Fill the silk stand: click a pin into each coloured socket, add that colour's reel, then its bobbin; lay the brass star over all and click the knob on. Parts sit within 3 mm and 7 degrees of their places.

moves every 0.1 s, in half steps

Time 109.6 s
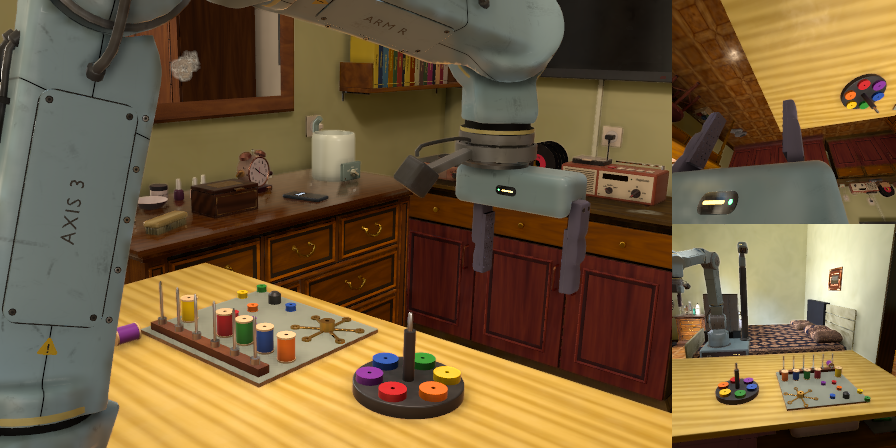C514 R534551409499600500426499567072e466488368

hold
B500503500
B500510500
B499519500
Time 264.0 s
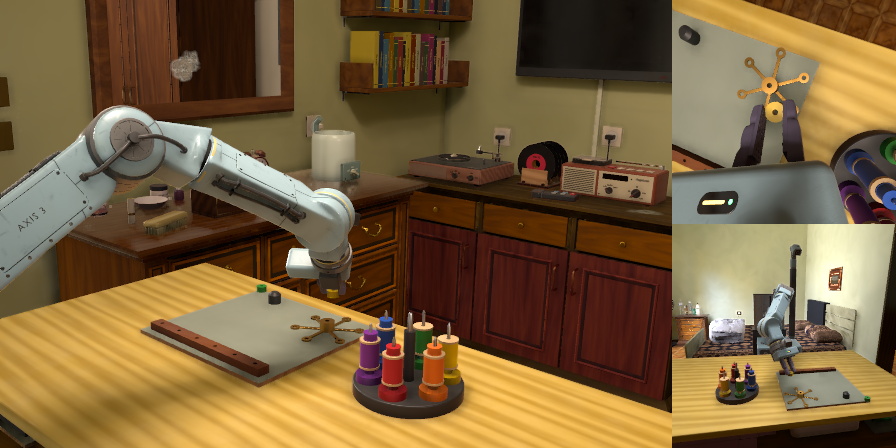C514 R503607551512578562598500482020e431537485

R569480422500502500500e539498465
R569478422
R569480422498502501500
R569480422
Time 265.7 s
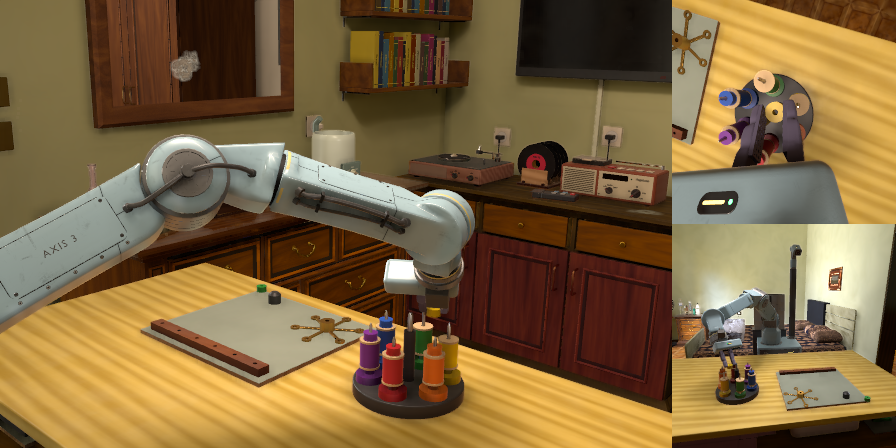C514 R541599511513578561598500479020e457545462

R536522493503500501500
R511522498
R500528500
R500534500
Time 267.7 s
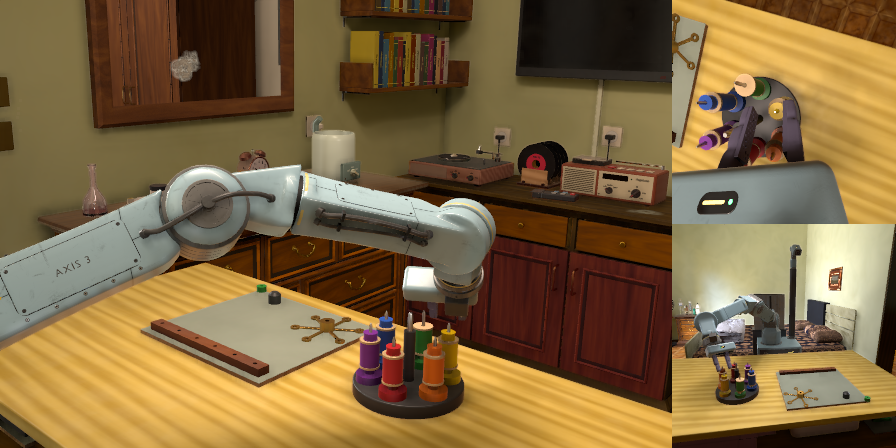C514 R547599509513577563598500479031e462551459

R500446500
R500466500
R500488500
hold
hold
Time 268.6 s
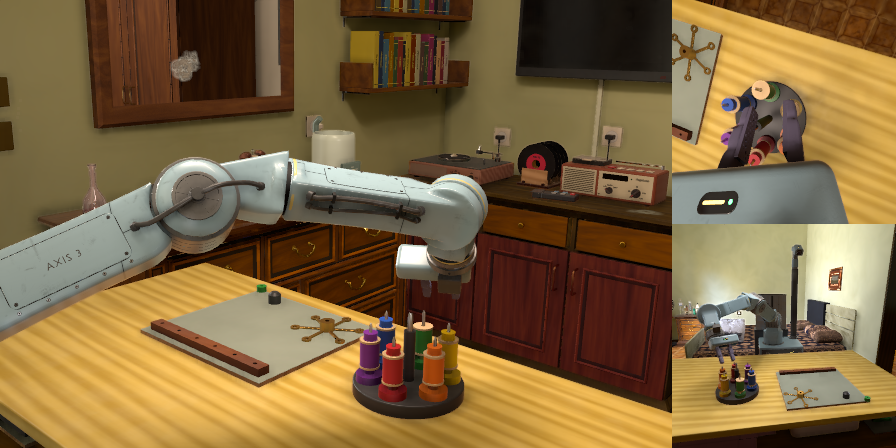C514 R543593513513577563598501479031e459549461

B498548500
B499555500
B499555500
B498552500
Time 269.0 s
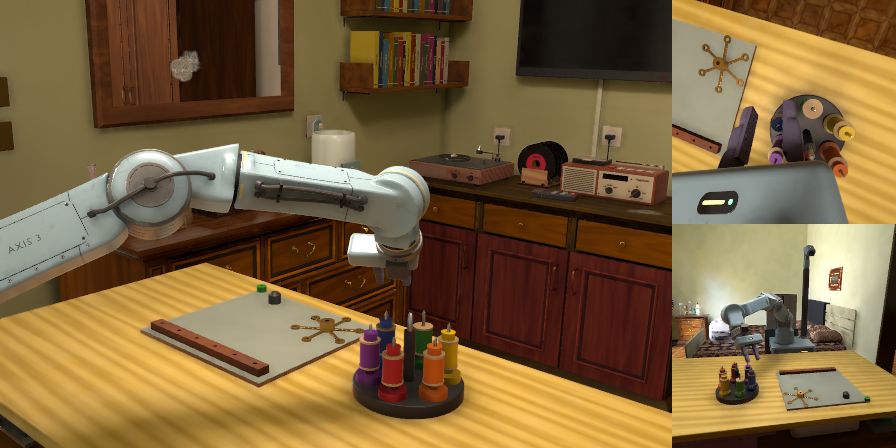C514 R525593529513577562598501479031e442549475

B499543500
B500531500
B500516500
hold
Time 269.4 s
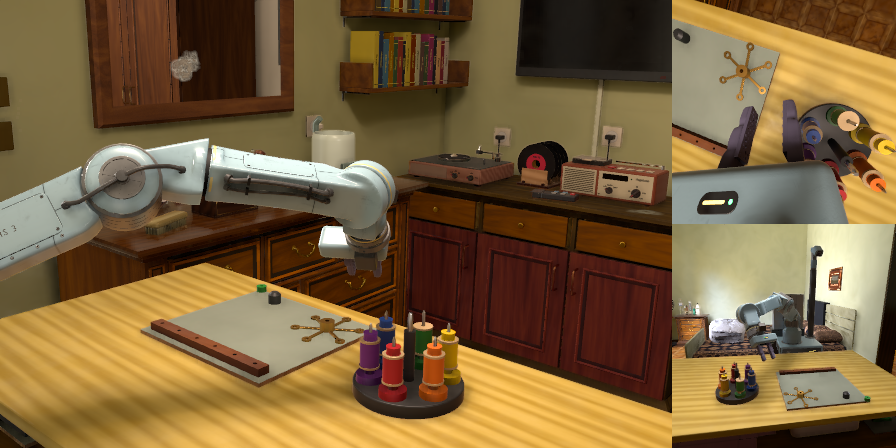C514 R516593537513577562598500479031e431549485

hold
hold
hold
hold
R498502504500500500506
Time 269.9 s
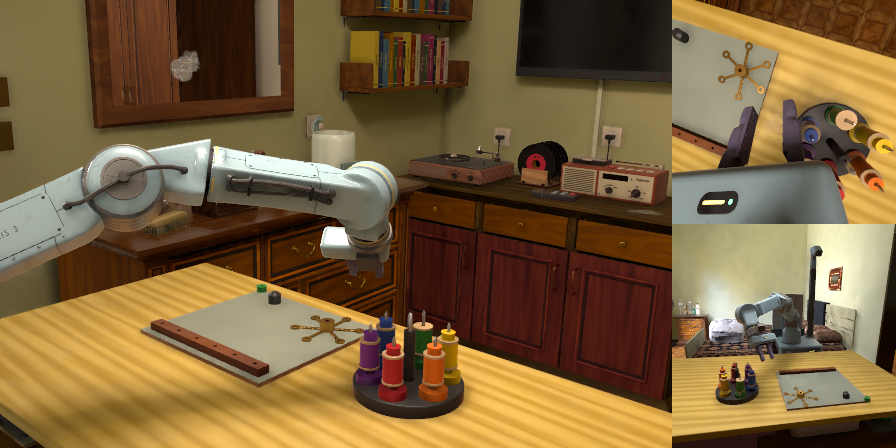C514 R517593536513577563598501479031e431549484

R483508525500504500500
R466518548498508501500
R450524570496512500500
R445530578496514500500
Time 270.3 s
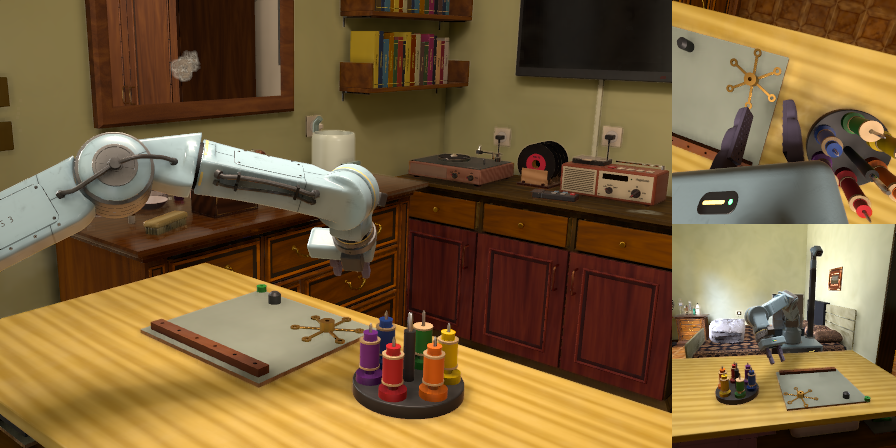C514 R510597545516578561597501474037e425545492

R442530584498514501500
R442532584498512501500
R442532584496512500500
R440530584496514500500
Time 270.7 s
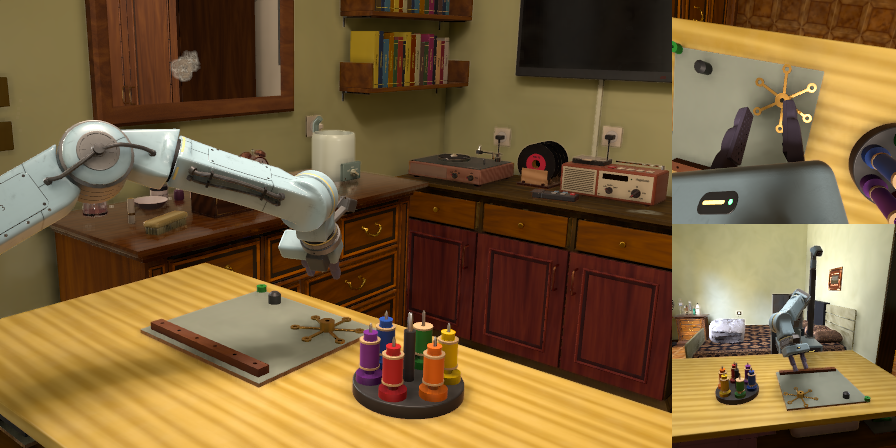C514 R498604563521579557594501465037e414544505

R440532584496514500500
R441532583498514501500
R442532584498514501500
R441530585497512499500
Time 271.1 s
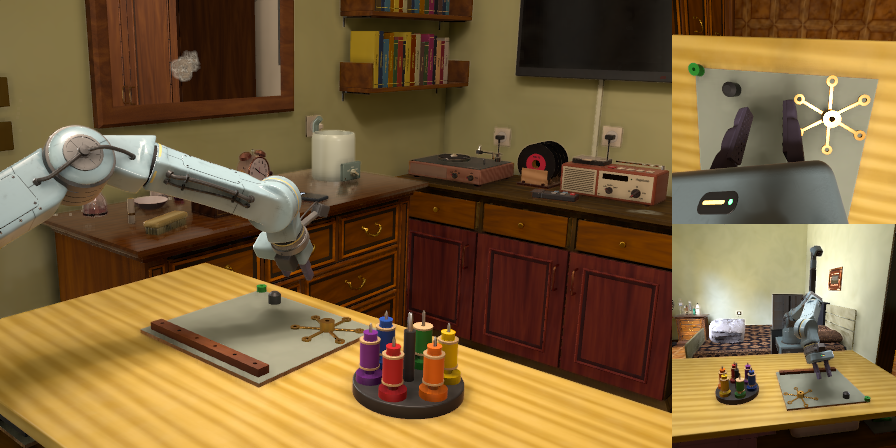C514 R486610579525581553590501456037e403548517

R439532587496512500500
R441530583497514502500
R440532584498514501500
R442530580498512501500
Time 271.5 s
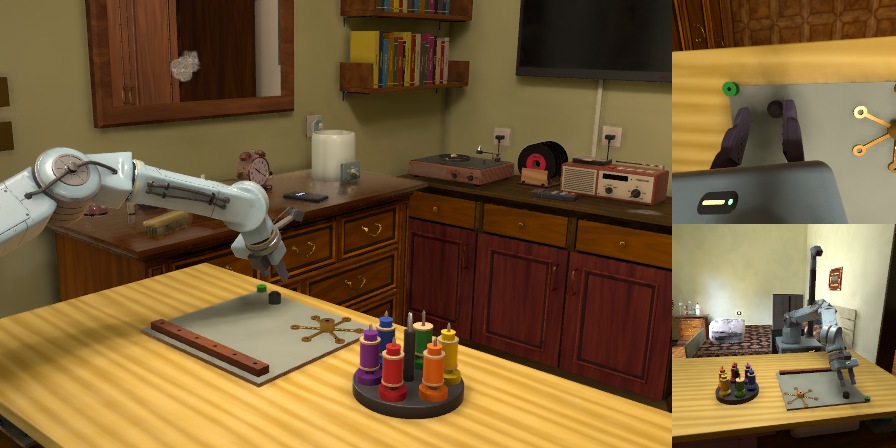C514 R472617600530583547584500446037e393559527

R450526570498510501500
R462520553498508501500
R477512531
R490506514500502500500
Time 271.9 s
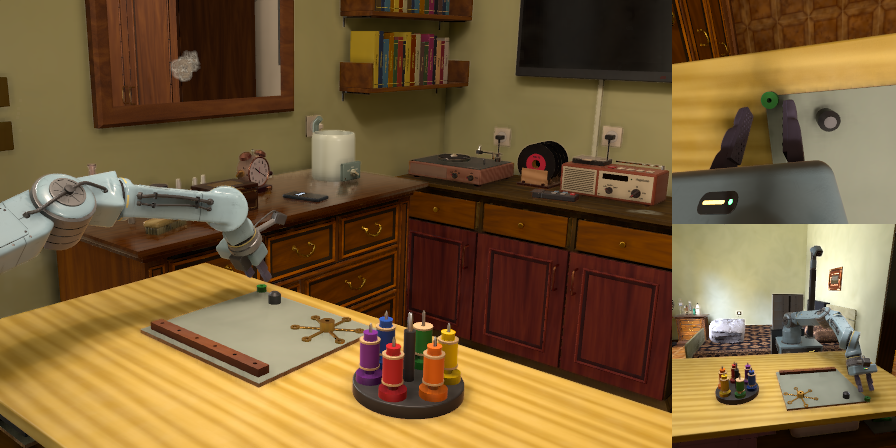C514 R463622611532584544581500441037e390569532

R499502503
hold
R500500500
hold
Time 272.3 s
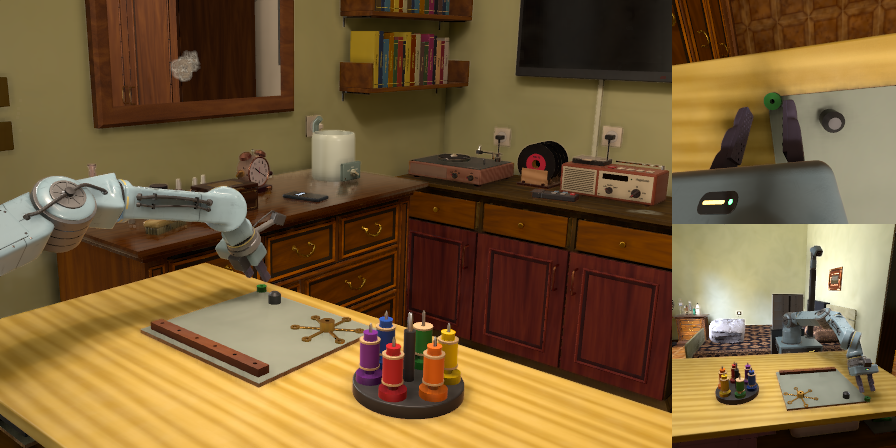C514 R463622612532584544580500441037e389570532

R501502502500500500493
R504522509
R505540516499500498500
R501534513
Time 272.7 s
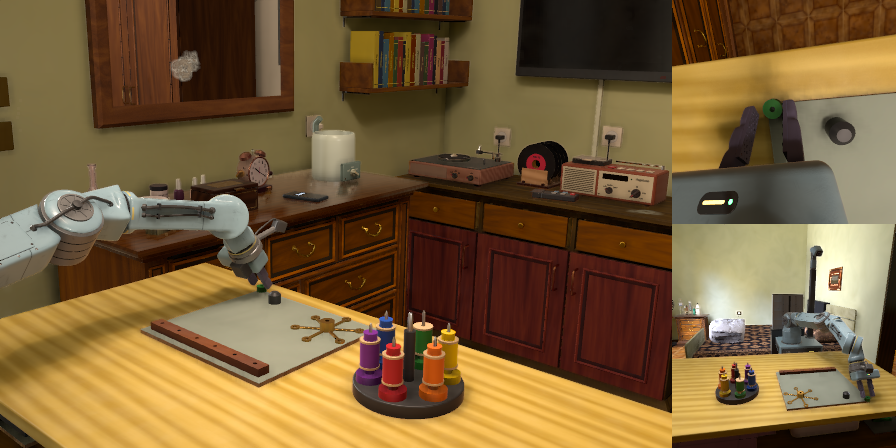C514 R464628614533584544580499440030e392575532

R497512507
R497500502
hold
hold
R500500500500500500487
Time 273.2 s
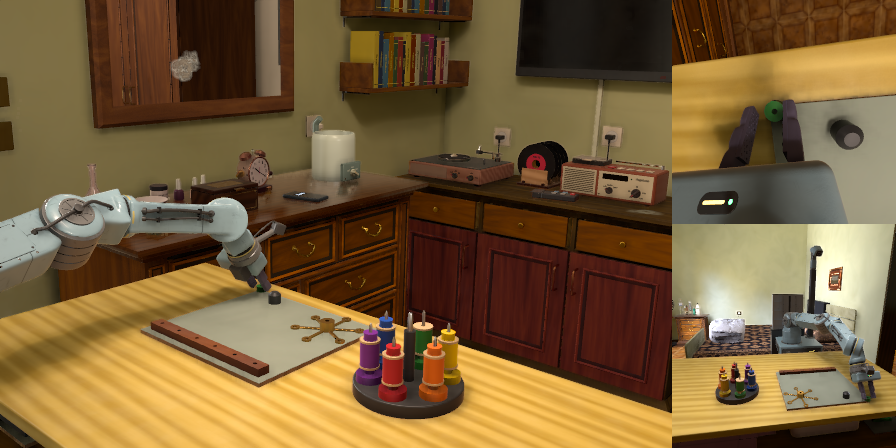C514 R463628614533584544580499440030e392577532

hold
hold
hold
hold
hold
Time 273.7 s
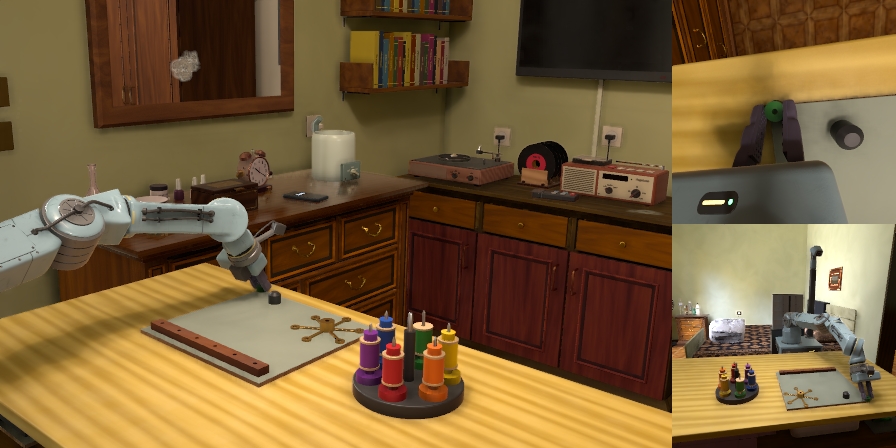C514 R463628614533584544580499440020e392577532

R500486500500500500496
R502472496
R516464478500502500500
R533466455500506500500
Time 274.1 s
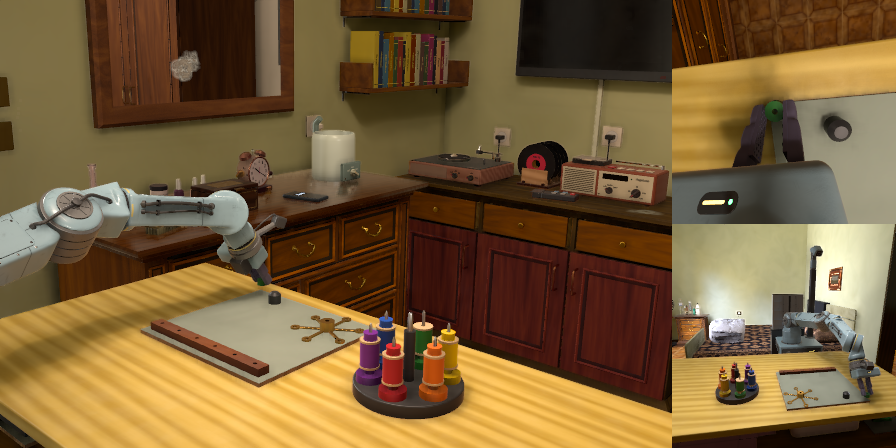C514 R465624613533584544580499440020e392573531

R549468435500508500500e497450492
R559472422500510500500e503452486
R565476416500512500500
R564478414500512500500
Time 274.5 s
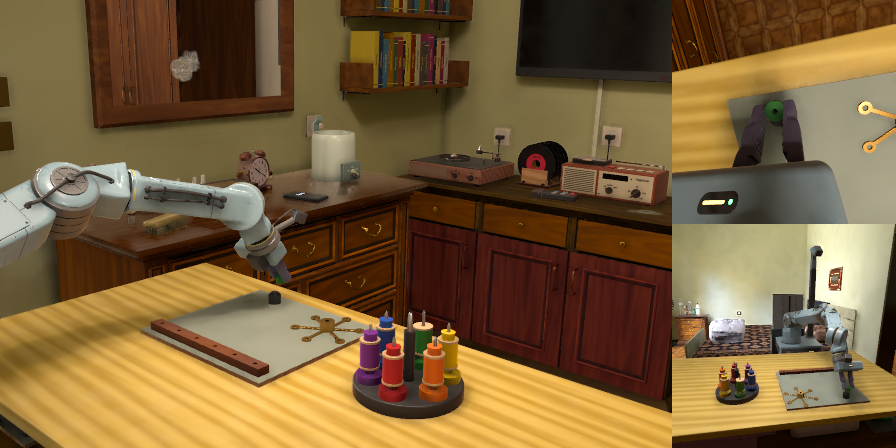C514 R477617597537583541575500434020e393562528

R562478415500510500500
R562480415500510500500
R564478414500512500500
R562480415500512500500
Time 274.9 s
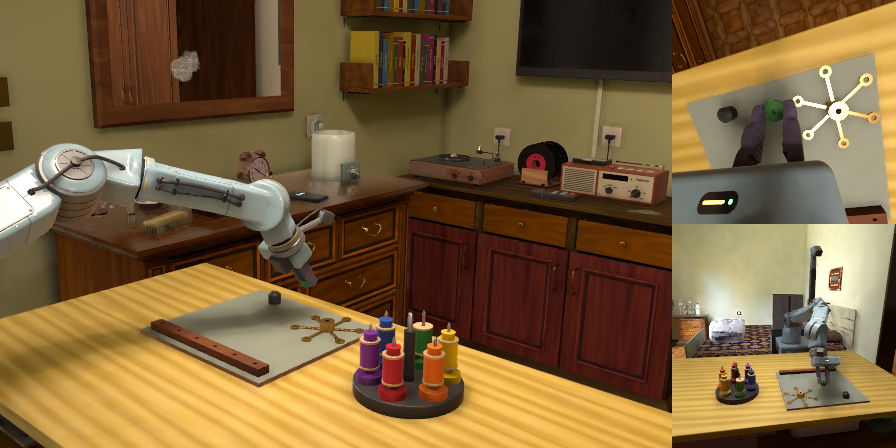C514 R490613578540583539570500429020e399555522

R564480414498512501500
R564480414498510501500
R564478414500510500500
R561480413500512500500
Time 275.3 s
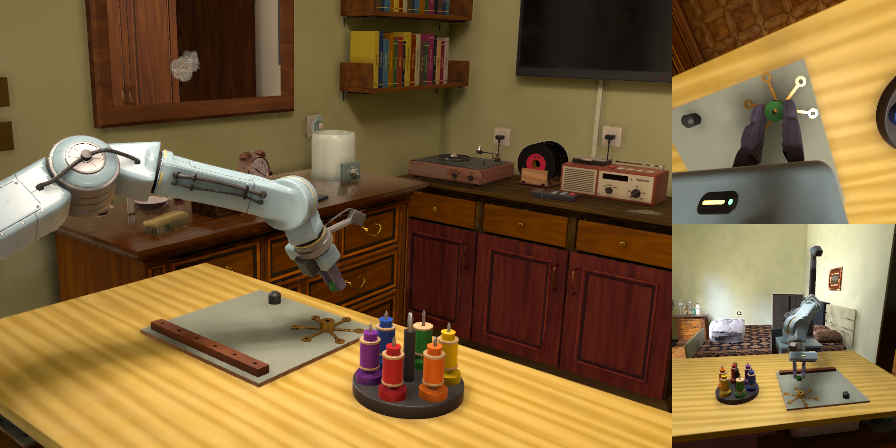C514 R504608560542584535564500423020e407551515

R562480415500512500500
R562478415500510500500
R562478415500510500500
R563480417500510500500e541512460
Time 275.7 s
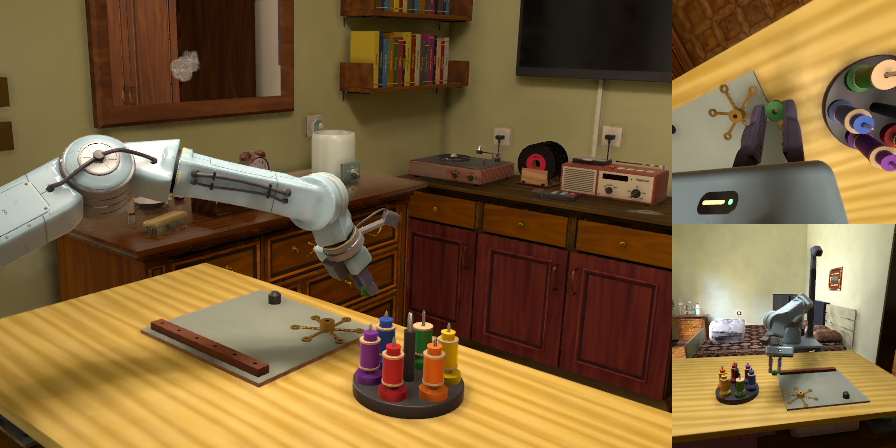C514 R517604541545584532558500418020e416550506

R562482415500512500500
R560482419500510500500
R550484430500508500500
R539488446499506498500
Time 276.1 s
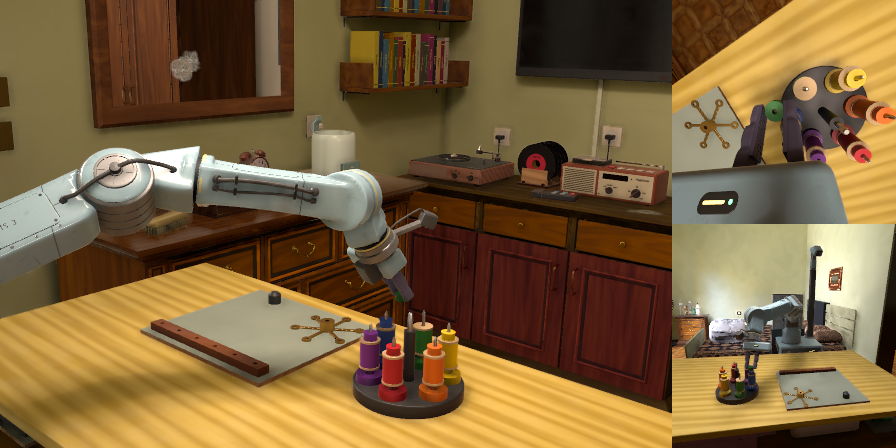C514 R529600526547584528552500414020e426553496

R523492469499504498500
R510496486
R503500498500502500500
hold
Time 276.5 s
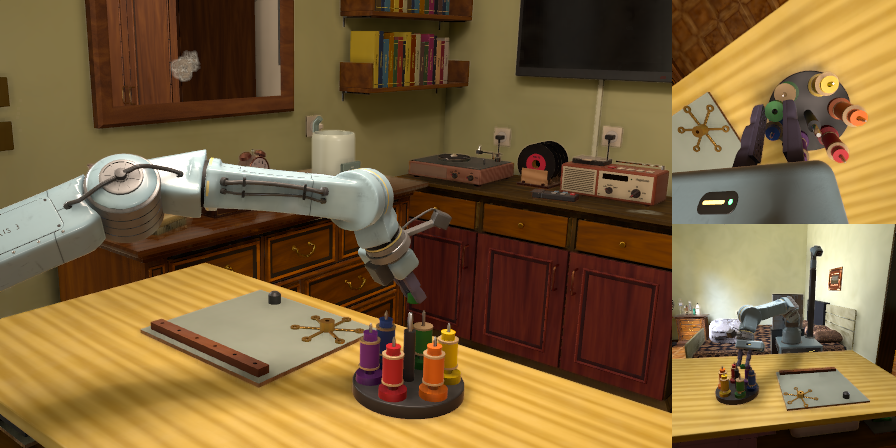C514 R533599520548584527549499413020e428554493

R500500500
hold
R503500501
R514508500503500501500
R526518500504500502500
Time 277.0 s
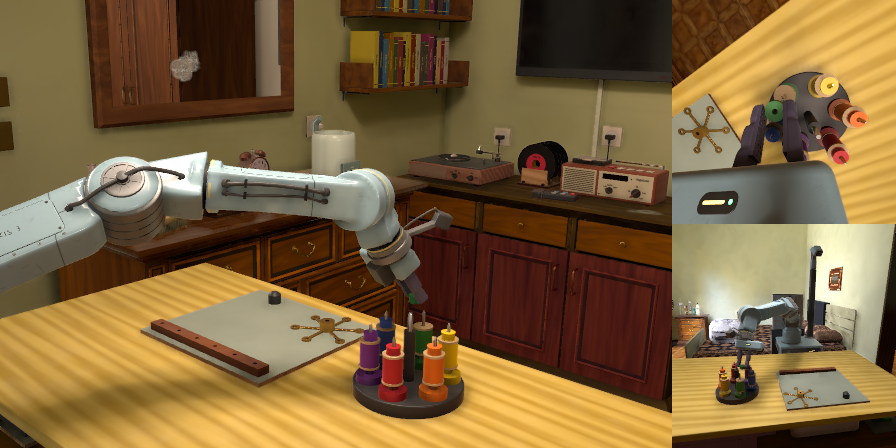C514 R535599520548583527549500413020e430556492

R521524499
R507526500
R501528502
R503534498
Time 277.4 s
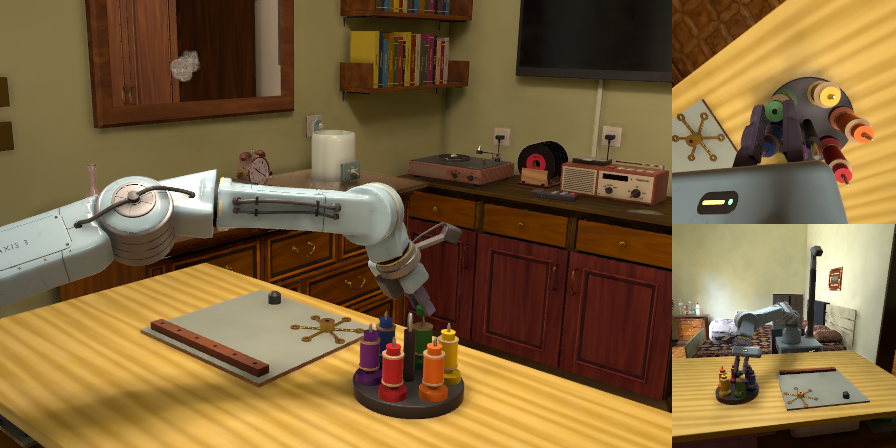C514 R537605520547583528549501413020e433562489

R503528498
R500514500
R500508500
hold
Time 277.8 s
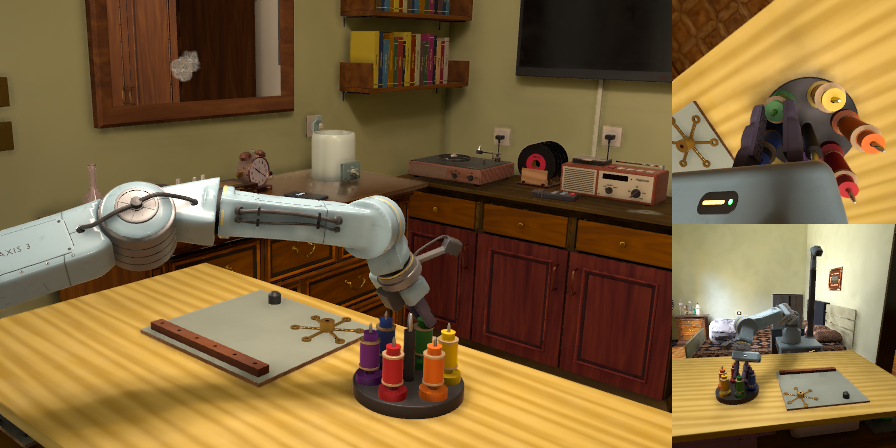C514 R538608519548583528549501413020e434563490

hold
R500502500500500500511
hold
hold
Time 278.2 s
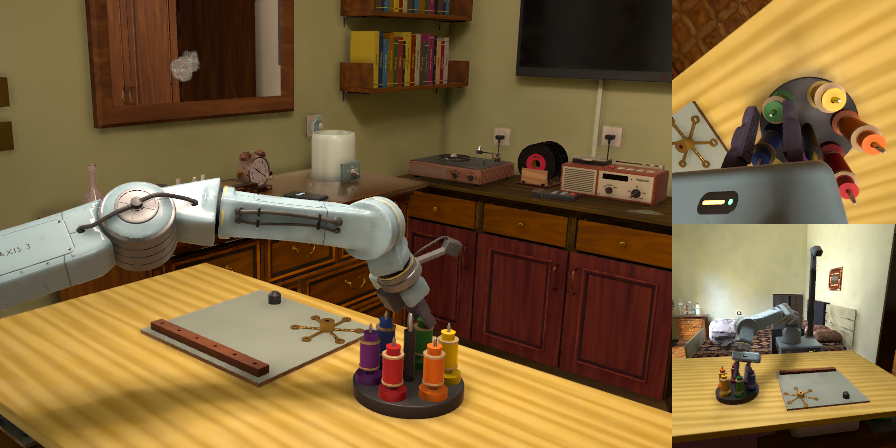C514 R538609519548583528549501413031e434563490

hold
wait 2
R501492497
R501482497
R489466509500496500500
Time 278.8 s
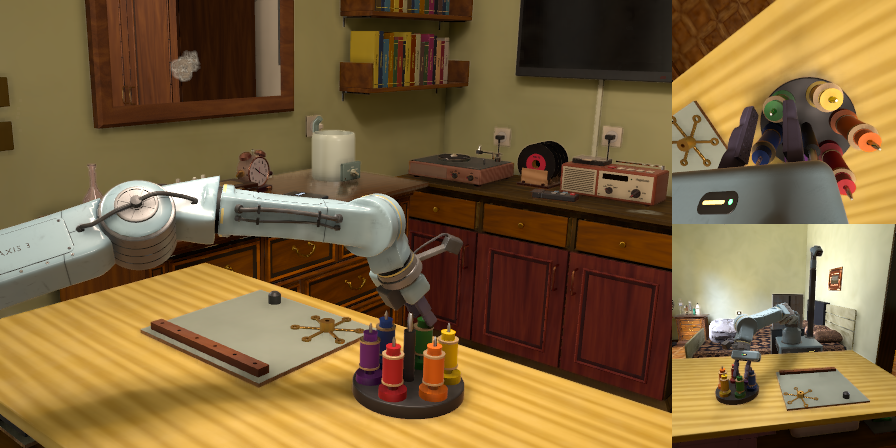C514 R538607519548583528549501413031e434562489

R474460526500492500512
R452478552500488500500
R434510568502484499500
R429532574501482497500
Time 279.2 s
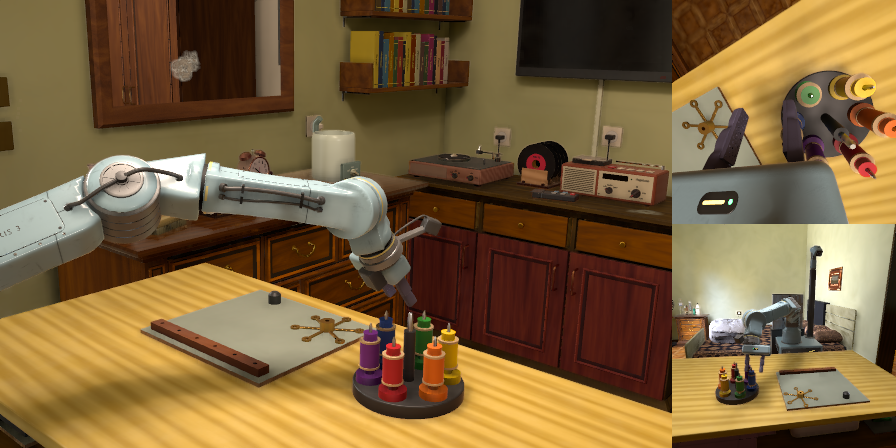C514 R528604529545583533557502418043e426554497

R431538570499482498500
R434542571500482500500
R432544572500482500500e458494541
R431542570500482500500
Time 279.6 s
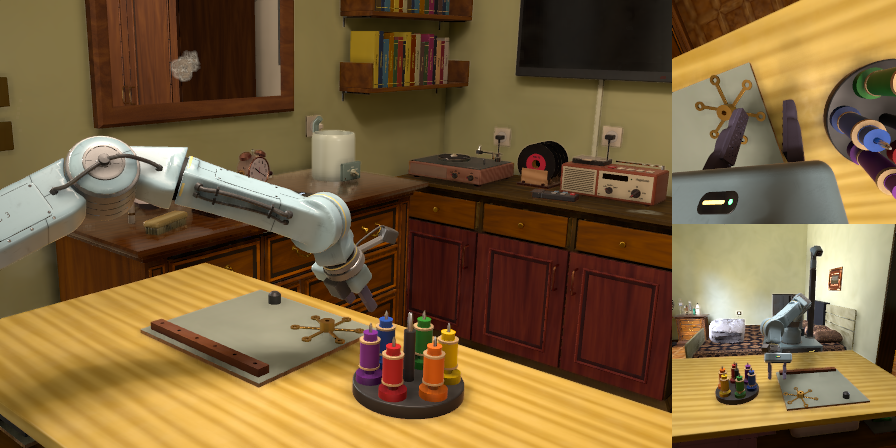C514 R513612545541582539567501426043e416550507

R433542569500482500500
R445536559502486499500
R459528543502490499500
R476518525500492500500
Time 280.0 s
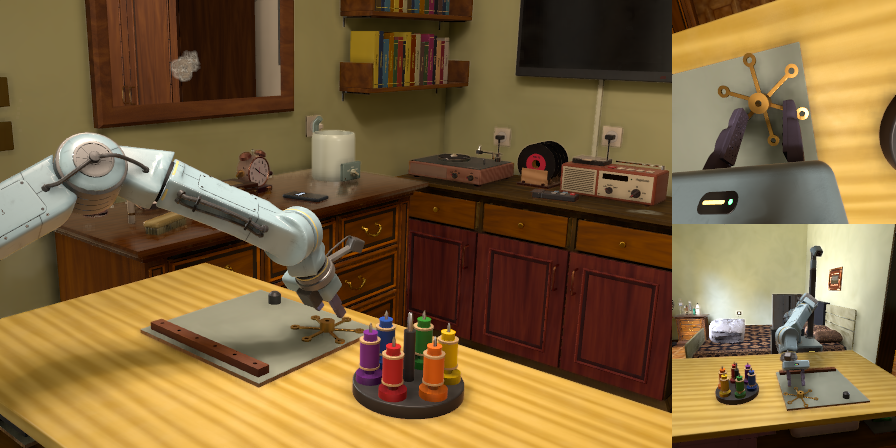C514 R501620557538582543575500434043e409549512

R489506512
R495502503
hold
R500500500
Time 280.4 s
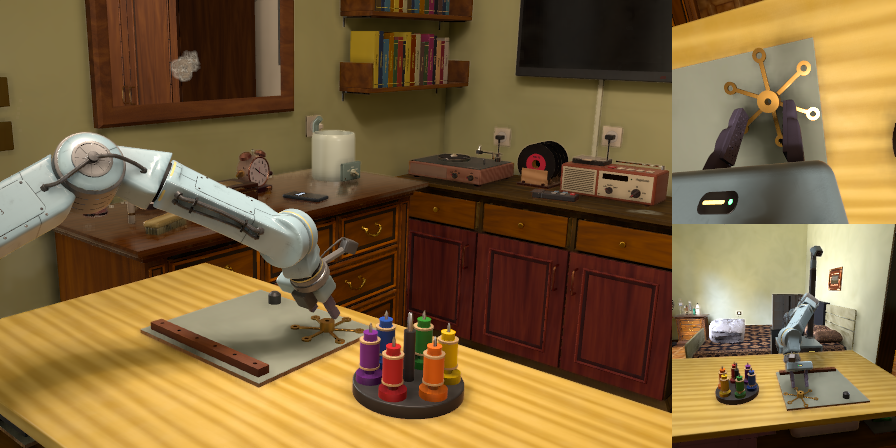C514 R499621559537582544576500435043e409549513

hold
hold
hold
R502500499
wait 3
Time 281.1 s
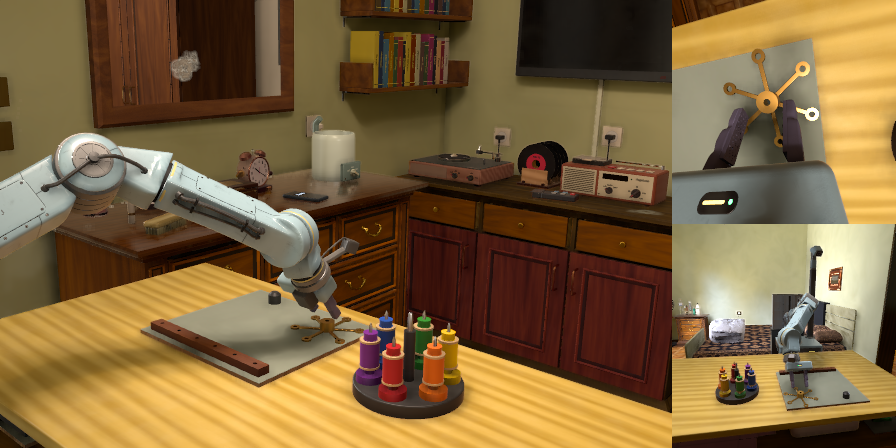C514 R499621559537582544576500435043e409550513

R503524512499500498493
R502542522
R500538522
R497512509
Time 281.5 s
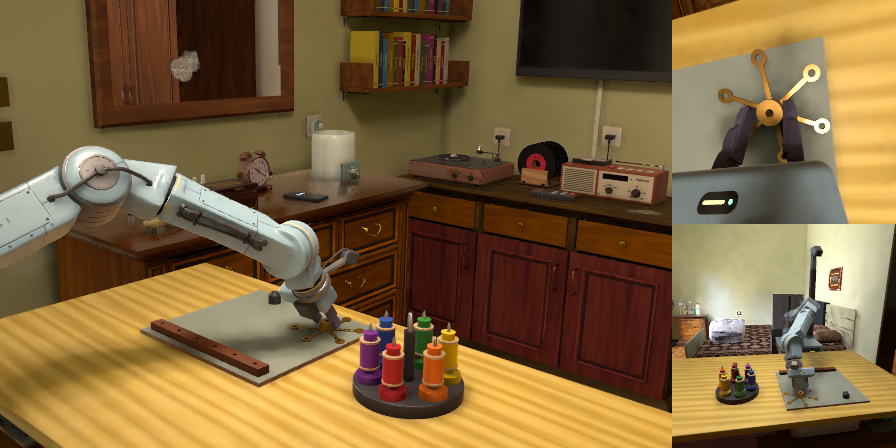C514 R500627562537582543576500435036e410555514

hold
hold
hold
R500500500500500500486
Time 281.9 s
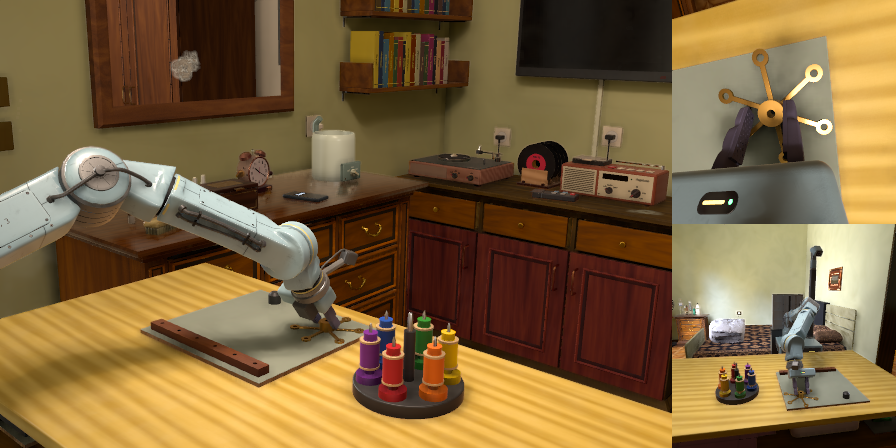C514 R499627562537582543576500435036e410555515

hold
hold
hold
R500500500500500500491
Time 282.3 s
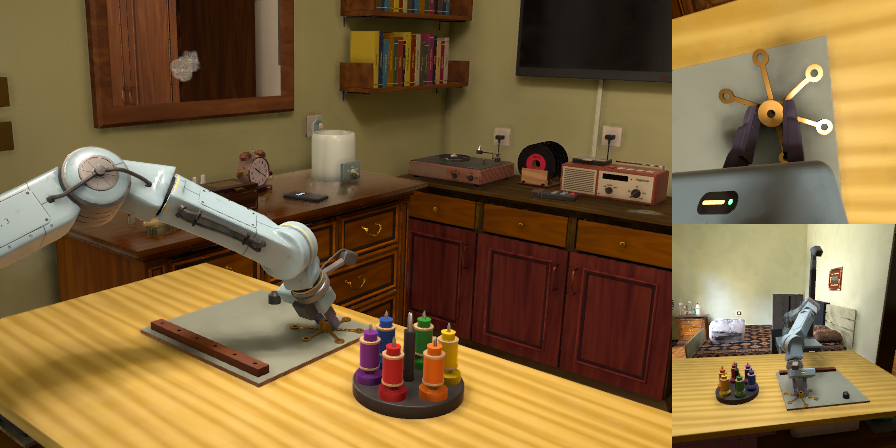C514 R499627562537582543576500435027e410555515

hold
hold
hold
R500488500
R502470499
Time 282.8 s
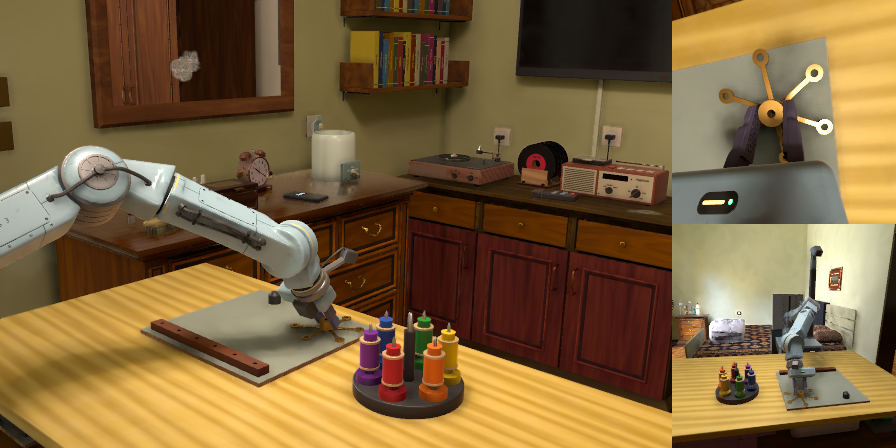C514 R499626562537582543576500435026e409555515

R504448495
R506434487
R517424468500498500500
R528426447
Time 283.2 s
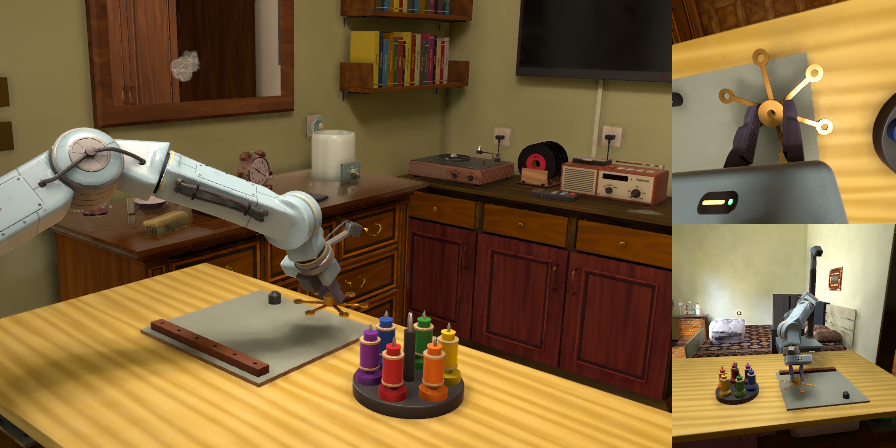C514 R502611557537582544577499436026e409548512

R538436430501496502500
R541448424501492502500
R544456417500492500500
R545460414500492500500
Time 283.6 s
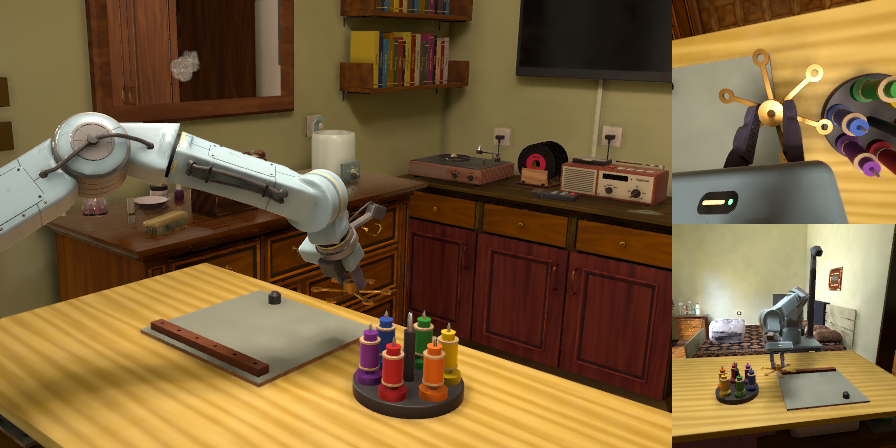C514 R511600540535582546580500440026e415541501

R544462417498492501500
R546464416498492501500
R545466414500492500500
R546474416500492500500
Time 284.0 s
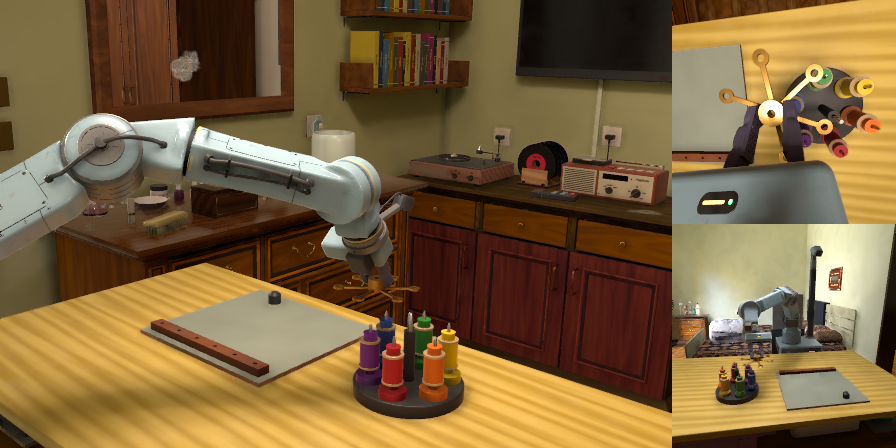C514 R520593524532582547583500444026e424540488

R538492430500492500500
R527510449500494500500
R513512473
R505508492
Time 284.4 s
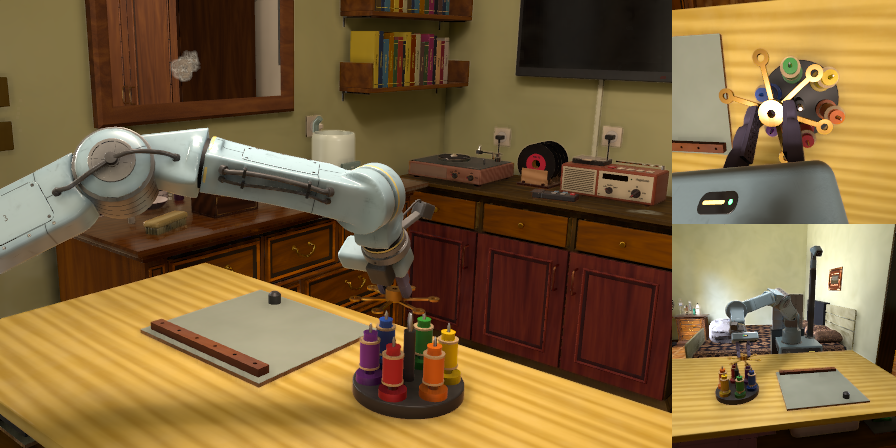C514 R526594512530582548585499448026e430543480

hold
R500502500
hold
hold
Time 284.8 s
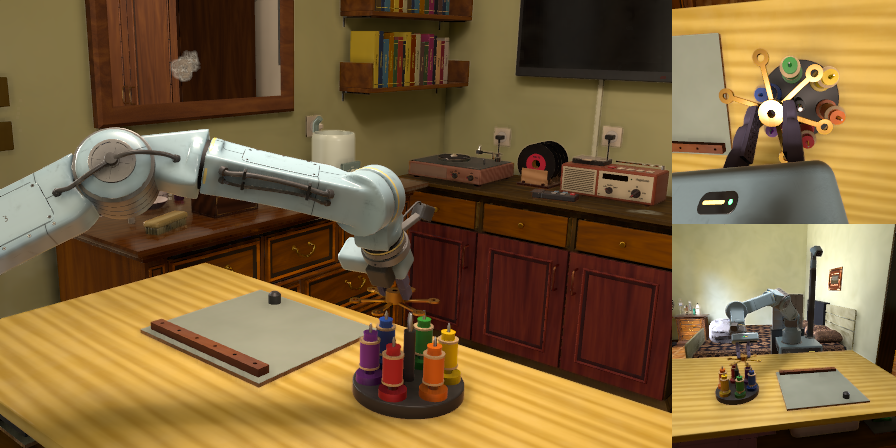C514 R526594512530582548585499448026e431543480

R511500491
R521502482502498499500
R527506476
R525508479502498499500
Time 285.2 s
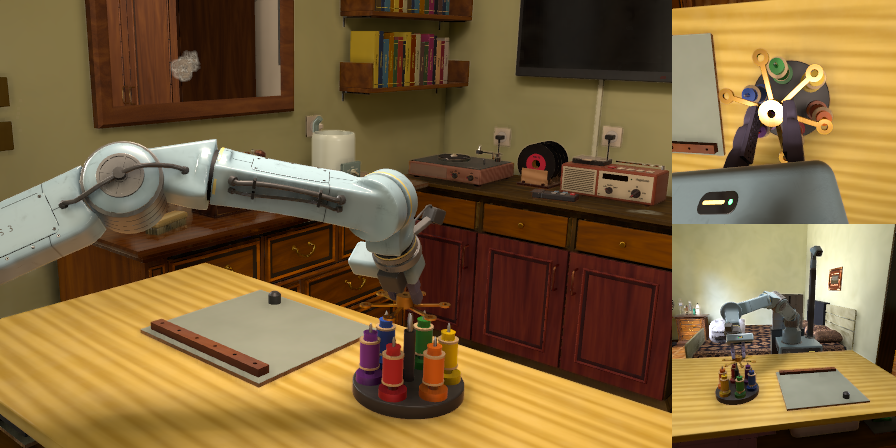C514 R531595509530582549586499449026e434547477

R515514486
R504522495
R498532501
R498538501
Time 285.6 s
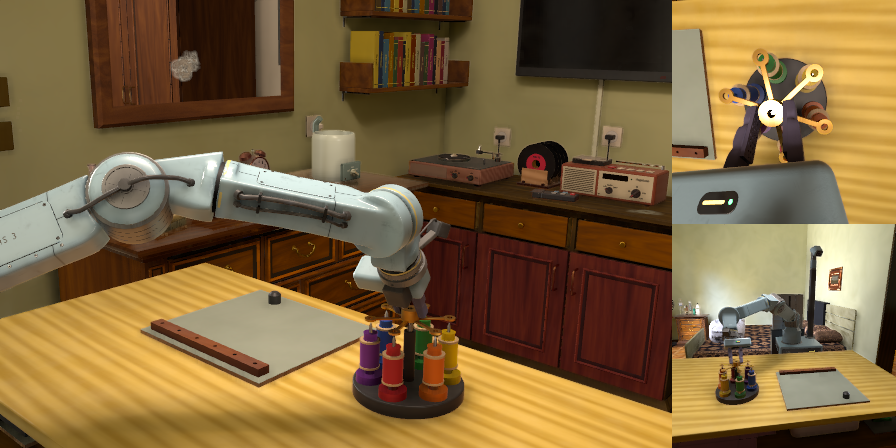C514 R532601508530581550586499449026e436550475

R498530501
R498516501
hold
R498502501
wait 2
R500500500
hold
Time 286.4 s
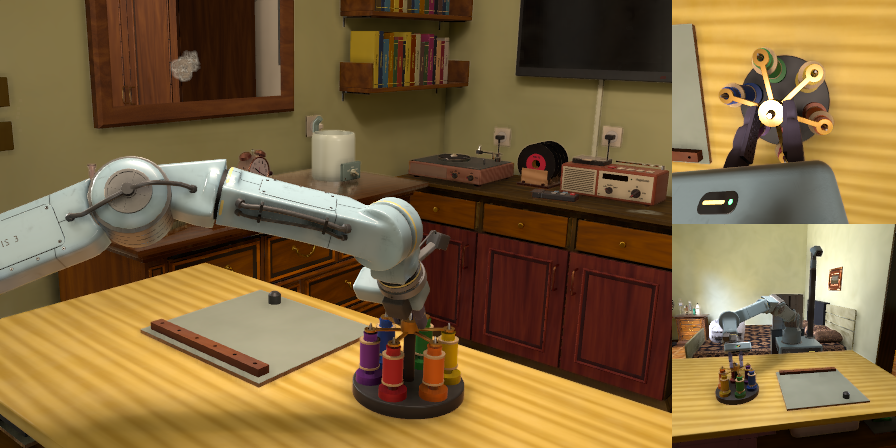C514 R532604508530581550586499449026e436552476

hold
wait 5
R500500500500500500510
hold
hold
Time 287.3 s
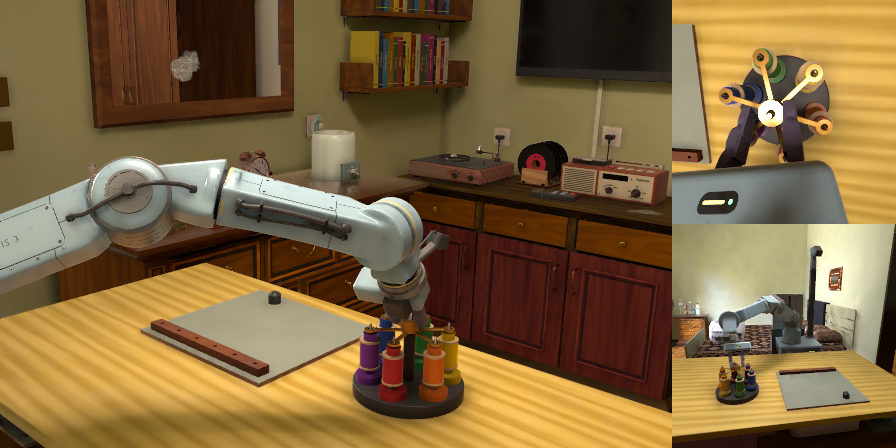C514 R532604508530581550586499449037e436552476

hold
hold
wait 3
R498500501
hold
